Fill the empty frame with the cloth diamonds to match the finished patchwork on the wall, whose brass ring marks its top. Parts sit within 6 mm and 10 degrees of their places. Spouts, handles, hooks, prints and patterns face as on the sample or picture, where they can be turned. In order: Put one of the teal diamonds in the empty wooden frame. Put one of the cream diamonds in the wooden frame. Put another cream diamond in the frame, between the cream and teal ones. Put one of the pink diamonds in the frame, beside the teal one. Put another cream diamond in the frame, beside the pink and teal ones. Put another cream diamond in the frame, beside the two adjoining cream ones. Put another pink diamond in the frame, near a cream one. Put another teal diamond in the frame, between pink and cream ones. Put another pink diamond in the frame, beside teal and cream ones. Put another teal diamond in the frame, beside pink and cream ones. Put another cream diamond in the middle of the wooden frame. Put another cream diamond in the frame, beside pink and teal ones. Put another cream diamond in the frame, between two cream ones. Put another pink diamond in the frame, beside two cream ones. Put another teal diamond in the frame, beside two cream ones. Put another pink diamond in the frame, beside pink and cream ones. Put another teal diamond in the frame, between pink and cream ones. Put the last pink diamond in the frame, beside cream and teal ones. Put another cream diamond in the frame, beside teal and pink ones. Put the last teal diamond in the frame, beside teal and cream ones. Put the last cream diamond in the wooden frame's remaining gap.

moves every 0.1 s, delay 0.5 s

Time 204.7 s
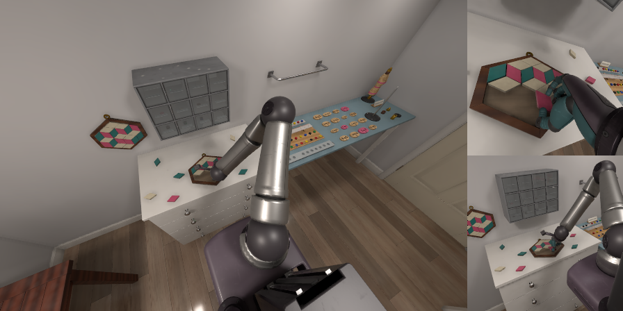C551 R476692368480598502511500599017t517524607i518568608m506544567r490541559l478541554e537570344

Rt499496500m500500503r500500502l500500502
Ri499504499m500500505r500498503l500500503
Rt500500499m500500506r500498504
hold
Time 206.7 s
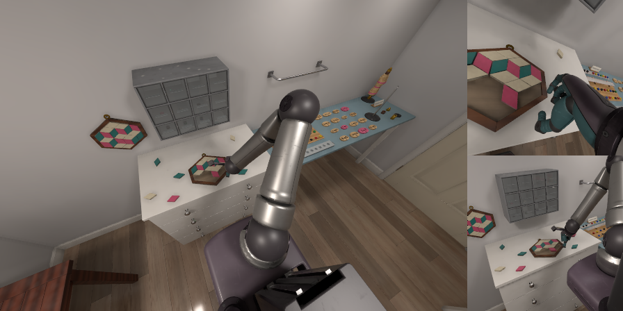C551 R499686372491600500503500600028t516517607i516576607m506544574r490540566l479539560e550558333

R508503500
hold
hold
hold
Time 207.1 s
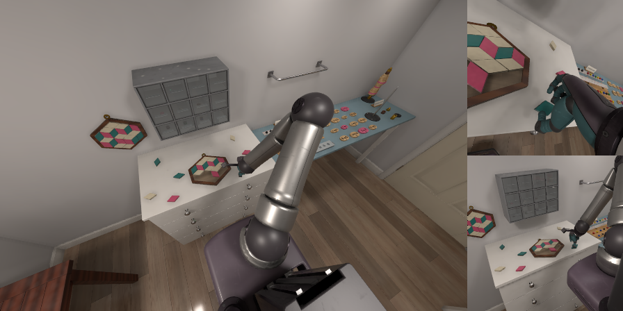C551 R514691374498600500498500600028t516517607i516576607m506544574r490540566l479539560e555560331

R500504499501501500500e504507504
R500509498501502500500t500502500i500498500e505511507
R500511498m500500499r500500499l500500499e505513509
R500510499500501500500t500503500i500496500m500500501r499500500e503511507
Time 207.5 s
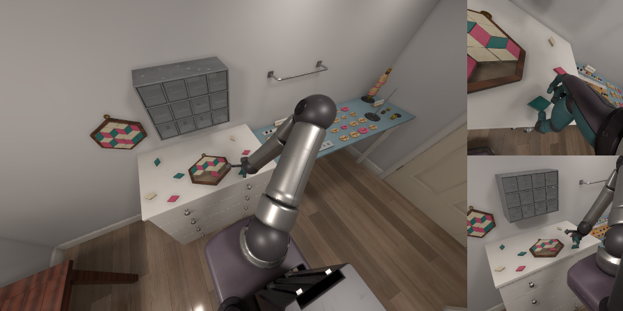C551 R518692374500600499497501600028t516517607i516576607m506544574r490540566l479539560e556561331

R500506499t501507500m500500501e502507505
R500504499t500503499m500500499r500500499l500500499e500505503
Rt500502500i500496500m500500499r501500500l500499500e500502501
Rt501506500i501495500
Rt501504500m500500501r500500501
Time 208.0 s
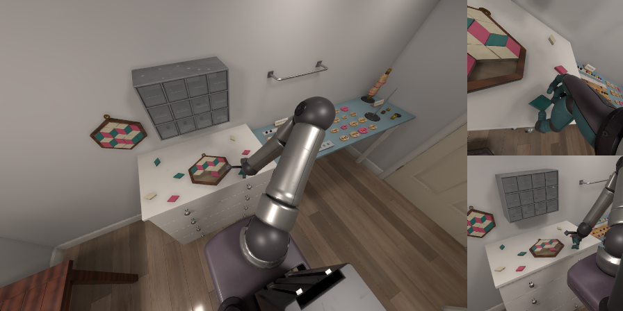C551 R518695374500600500499500600025t516519607i516574607m506544574r490540566l479540560e558565334

Rt500498500
Rt500499499m500500499r499500499
Rt500501499i500497499m500500497r500500497l501501498
Rt500504499i500497499
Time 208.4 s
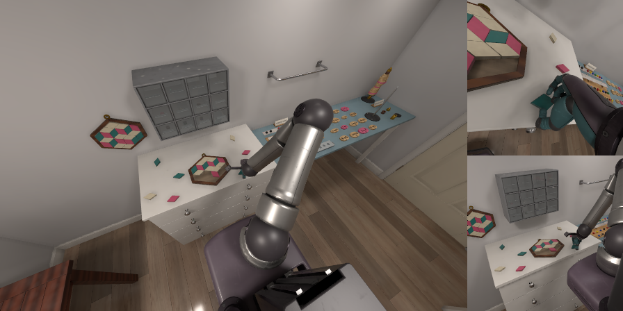C551 R518696374500600500499500600019t516523606i517570607m506544574r490540565l479539559e558566335

R500495499m500500497r500500497l501500497
R500489499500498500500m500500497r500500497l500500498
R497483500500495500500m500500497r500500497l500500498
R494480500500490500500m500500497l500501498
